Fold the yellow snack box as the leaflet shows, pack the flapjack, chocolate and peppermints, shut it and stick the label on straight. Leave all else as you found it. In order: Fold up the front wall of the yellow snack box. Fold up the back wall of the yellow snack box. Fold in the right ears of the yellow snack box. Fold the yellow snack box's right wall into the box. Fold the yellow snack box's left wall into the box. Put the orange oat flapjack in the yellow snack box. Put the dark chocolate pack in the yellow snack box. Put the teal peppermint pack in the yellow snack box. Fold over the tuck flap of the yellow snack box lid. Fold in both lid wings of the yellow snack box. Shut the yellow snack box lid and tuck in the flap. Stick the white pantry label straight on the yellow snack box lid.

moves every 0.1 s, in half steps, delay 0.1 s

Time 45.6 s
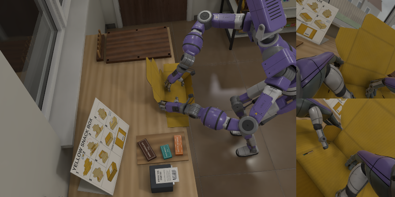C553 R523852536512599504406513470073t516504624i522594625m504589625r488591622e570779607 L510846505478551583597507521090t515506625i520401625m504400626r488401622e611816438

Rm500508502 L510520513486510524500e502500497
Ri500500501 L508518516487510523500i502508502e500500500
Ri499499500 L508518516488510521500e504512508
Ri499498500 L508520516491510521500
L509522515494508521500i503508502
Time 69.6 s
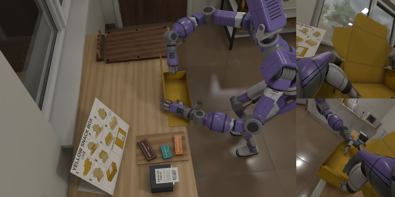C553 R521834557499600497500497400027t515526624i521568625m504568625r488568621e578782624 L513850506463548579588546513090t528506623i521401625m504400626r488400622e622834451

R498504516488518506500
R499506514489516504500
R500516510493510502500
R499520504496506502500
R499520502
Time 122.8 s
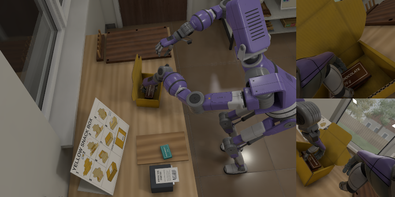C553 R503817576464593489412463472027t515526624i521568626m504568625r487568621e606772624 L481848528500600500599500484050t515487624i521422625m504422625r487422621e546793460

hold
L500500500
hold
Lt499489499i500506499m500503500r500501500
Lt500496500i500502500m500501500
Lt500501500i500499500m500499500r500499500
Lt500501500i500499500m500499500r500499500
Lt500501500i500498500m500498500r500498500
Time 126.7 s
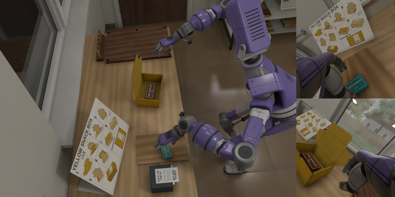C553 R503817576464593489412463472027t515526624i521568626m504568625r487568621e606772624 L504837423500600500597500524064t515493624i521413625m504414625r488413621e588783381

L499512502
hold
hold
L500520497500498500500
L500540497
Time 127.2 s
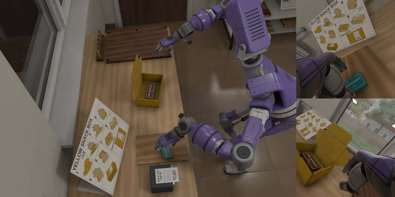C553 R503817576464593489412463472027t515526624i521568626m504568625r487568621e606772624 L504840422500600500597500526064t515493624i521413625m504414625r488413621e587784381

L500548497
L501544498
L501540498
L500534500
L500520500
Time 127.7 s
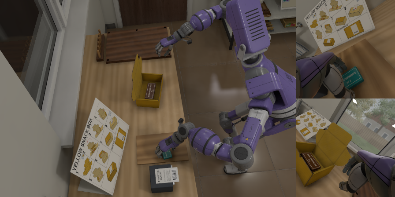C553 R503817576464593489412463472027t515526624i521568626m504568625r487568621e606772624 L504851422500600500597500526064t515493624i521413625m504414625r488413621e587788382

hold
hold
Lt500498500i500503500m500503500r500503500
Lt500492500i500508500m500508500r500509500
Lt500488500i500512500m500512500r500512500
Lt500489500i500512500m500512500r500512500
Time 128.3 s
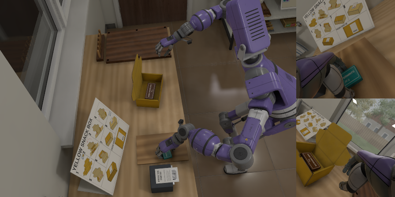C553 R503817576464593489412463472027t515526624i521568626m504568625r487568621e606772624 L504852422500600500597500526050t515486625i521421626m504421625r488421621e587788382

Lt500499500i500501500m500501500r500505500
Lt500494499i500502499m500500499r500501500
Lt500487498i500504499m500500499r500501500
Lt500486498i500506499m500503499
Lt500485498i500509499m500505500
hold
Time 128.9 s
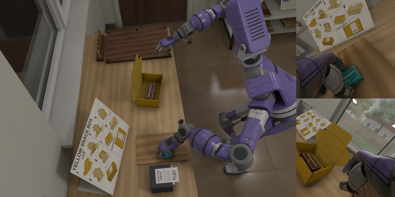C553 R503817576464593489412463472027t515526624i521568626m504568625r487568621e606772624 L504852422500600500597500526043t516483624i521424625m504424625r487425622e587788382

Lm500505499
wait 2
L500472500e500484497
L499440502e499472494
L494412511
L487406526500504500500
L470422558500512500500
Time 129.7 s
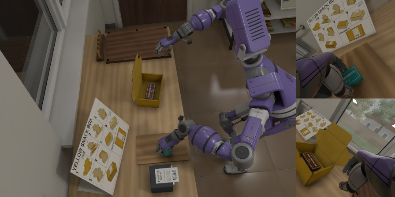C553 R503817576464593489412463472027t515526624i521568626m504568625r487568621e606772624 L504838423500600500597500526043t515483625i521425625m504425625r487425622e585783382

L456456588501518498500
L448478604500520500500e418502555
L445486607500522500500
L444488609500522500500
L446490610500522500500
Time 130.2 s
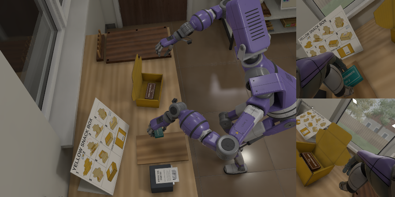C553 R503817576464593489412463472027t515526624i521568626m504568625r487568621e606772624 L491828448501600500600499509043t515483625i521425625m504425625r487425622e565784397

L450492611500522503500
L456492616500520503500e441498581
L473494617502516501500e448496581
L489496619502512501500e457498580
L501502621500510500500e462502583
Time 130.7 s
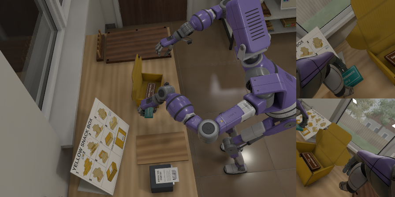C553 R503817576464593489412463472027t515526624i521568626m504568625r487568621e606772624 L481826479501600500600499491043t515483625i521425625m504425625r487425622e550784419

L508502621499508502500e467502586
L511502621500506503500e473502588
L510502623502506501500e478500595
L502504614500506500500e485498596
L495508609e490498602
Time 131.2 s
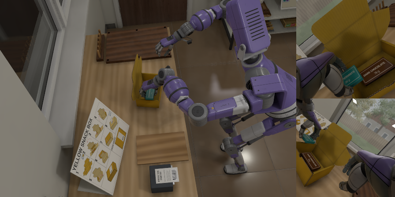C553 R503817576464593489412463472027t515526624i521568626m504568625r487568621e606772624 L483827511500600500599500484043t515483625i521425625m504425625r487425622e543784444

L493508586
L492506558
L495504529
hold
hold
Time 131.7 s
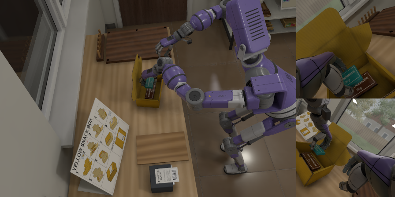C553 R503817576464593489412463472027t515526624i521568626m504568625r487568621e606772624 L482829529501600500599499483043t515483625i521425625m504425625r487425622e543784459

hold
hold
L500528500
L500554500
L500564500t499485497r500503499
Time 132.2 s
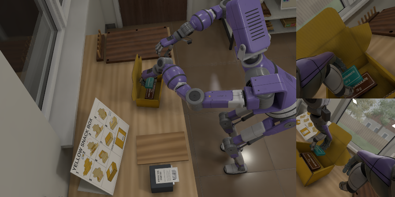C553 R503817576464593489412463472027t515526624i521568626m504568625r487568621e606772624 L482833528500600500599500483043t515483625i521425625m504425625r487425622e544787459

L500554500
L500546500
L500538500e503512505
L500522500
L500506500
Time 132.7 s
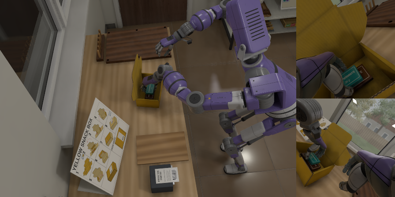C553 R503817576464593489412463472027t515526624i521568626m504568625r487568621e606772624 L481846528500600500599500483043t515483624i521425625m504425625r487425621e545792460

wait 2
Lt500489498i499506499m500503499r501501500
Lt500496500i500502500m500501500r500501500
Lt500501500i500499500m500499500r500499500
Lt500501500i500499500m500499500r500499500
Lt500501500i500498500m500498500r500498500
Lt500502500i500497500m500497500r500497500
Lt500505500i500494500m500494500r500493500
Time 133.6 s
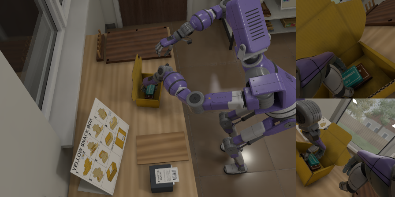C553 R503817576464593489412463472027t515526624i521568626m504568625r487568621e606772624 L481846528500600500599500483048t515485624i521423625m504423625r488423621e545792460

Lt500507500i500493500m500493500r500492500
Lt500505500r500494500
Lr500497500
Li500499500
hold
hold
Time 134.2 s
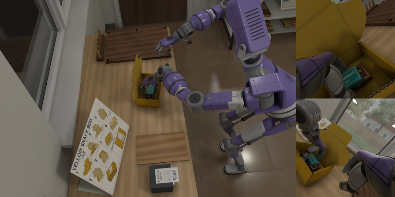C553 R503817576464593489412463472027t515526624i521568626m504568625r487568621e606772624 L481846528500600500599500483062t515492624i521415625m504415625r487415622e545792460

R496492499501502498500 L500472500t500494500i500506500m500506500r500506500
R490482500500504497500 L500442497t500488500i500511500m500511500r500511500
R487474500501506496500 L503420480501504506500t500488500i500512500m500512500r500512500
R486472499501508496500 L508414458503510512500t500489500i500511500m500511500r500511500
R482466496502510494500 L512432420505518519500t500492500i500505500m500505500r500505500e501480376
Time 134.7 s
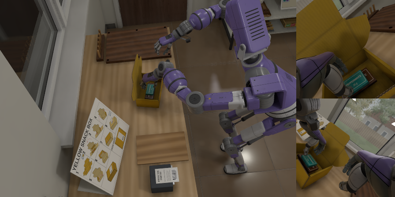C553 R500812576466594491409465476027t515526624i521568626m504568625r487568621e603771624 L482831524495600501598505480036t515479625i521428626m504428625r487428622e544786451

R478462498501510493500 L516460387507526523500t500497500i500504500m500504500r500504500e519496344
R474458497501512493500 L509476369507534521500m500501500e539500335
R474454497502512491500 L496478369507540513500t500496499i500505499m500503500e551494352
R473452499502514491500 L485476371509540507500t500498500i500501500m500501500e558486372
R470452499502514491500 L476476376515534504500i500499500e557484397
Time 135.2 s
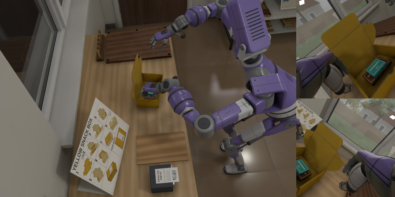C553 R494801576473596495405472486027t515526624i521568626m504568625r487568621e594768621 L482822493481598512585522453025t515474624i521434625m504433625r487432622e553784413

R467454494502514491500 L467478413525512497500m500499500
R465458490502514491500 L462484452536488487500i500499500
R461460485501514493500 L461490479538476481500
R459466480502514494500 L463494491538472481500
R457472476502514494500 L466496498536472480500
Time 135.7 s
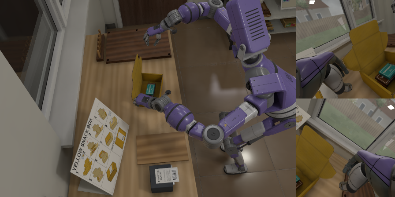C553 R485790573480598499402480498027t515526624i521568626m504568625r487568621e580763614 L473818481488591539591526467027t515474625i521432625m504432625r487432622e558785406

R456478475501512496500 L466496498536472480500
R457484474501510496500 L466496498536472480500
R462488475500510497500e456482462 L468496498535472482500
R466490475500510497500e466478465 L468496498535472482500
R469492478500508497500e468484467 L468496498536472480500e493510512
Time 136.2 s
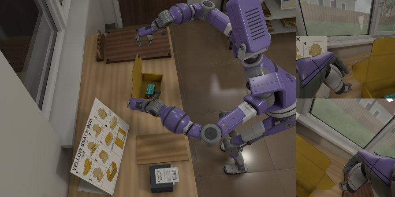C553 R474786566484599501402484508027t515526624i521568626m504568625r487568621e567758604 L464815481491576565599513499027t515474625i521432625m504432625r487432622e556789410

R474494482501506498500 L472500500533474481500
R477492484501506498500 L472492500530476485500
R482496488 L480500499523480487500
R486496489500504500500 L486500499517486491500
hold
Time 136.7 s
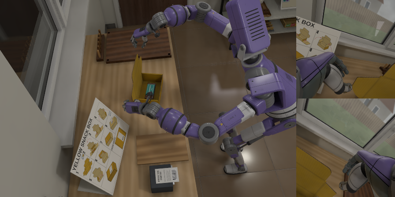C553 R468784562486599502402486513027t515526624i521568626m504568625r487568621e561757597 L457815482486559580598497519027t515474625i521432625m504432625r487432622e555791413

L497498500
L499498502500498500500
hold
hold
R497508472
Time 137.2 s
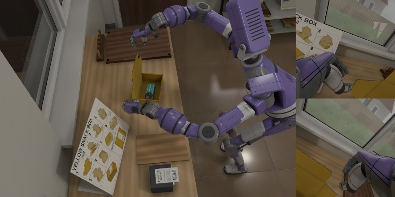C553 R468784562486599502402486513027t515526624i521568626m504568625r487568621e561757597 L457814482486558580598496521027t515474625i521432625m504432625r487432622e555792414

R494518444
R492522427
R490520426
R492518427e472498458
R492516433e475492457
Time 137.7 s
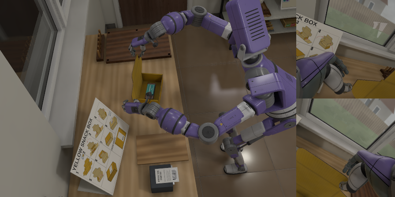C553 R466789544486599502402486513027t515526624i521568626m504568625r487568621e554757588 L457814482486558580598496521027t515474625i521432625m504432625r487432622e555791414

R493514438e477496459
R494512447
R496506469
hold
hold
